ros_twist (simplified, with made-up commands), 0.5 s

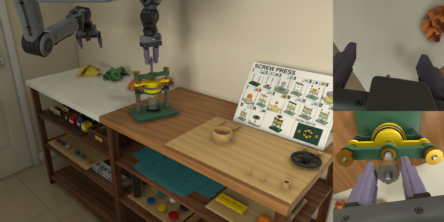R 485 -52 280, 0 0 -100, -75 67 0, 37. L 608 324 320, 54 16 -83, 31 -95 2, 94. Base. Camera -896 -480 648, 89 23 -40, 24 -97 -2

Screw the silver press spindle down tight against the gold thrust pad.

right_twist: {linear: {x: 0.000, y: 0.000, z: 0.000}, angular: {x: 0.00, y: 0.00, z: 2.05}}
right_gripper: {position: 0.037}
left_twist: {linear: {x: 0.000, y: 0.000, z: 0.000}, angular: {x: 0.00, y: 0.00, z: 0.00}}
left_gripper: {position: 0.094}
cmd_vel: {linear: {x: 0.000, y: 0.000}, angular: {z: 0.000}}
